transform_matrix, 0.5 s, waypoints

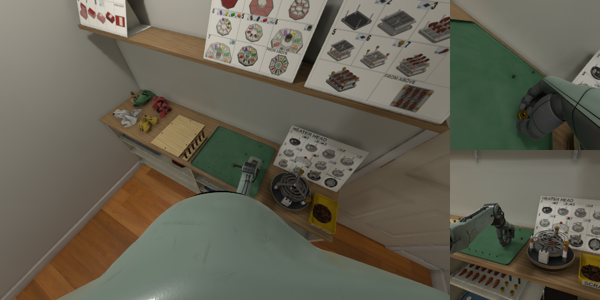R 543 -221 891, 0 0 -100, 82 -58 0, 17, tips 20 38 148, 31 75 149, 8 74 149, -14 49 71. Base. Camera 101 -7 1807, 56 -5 -83, -10 -100 0
matrix: 0.577 0.817 0.001 0.543 0.817 -0.577 -0.001 -0.221 -0.001 0.002 -1.000 0.891; gripper: 0.017; thumb: 0.020 0.038 0.148; index: 0.031 0.075 0.149; middle: 0.008 0.074 0.149; ring: -0.014 0.049 0.071
base: 0.000 0.000 0.000

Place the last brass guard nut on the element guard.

matrix: 0.397 0.918 0.005 0.516 0.918 -0.397 -0.003 -0.243 -0.001 0.006 -1.000 0.960; gripper: 0.002; thumb: 0.020 0.050 0.145; index: 0.030 0.068 0.148; middle: 0.008 0.069 0.147; ring: -0.014 0.051 0.067
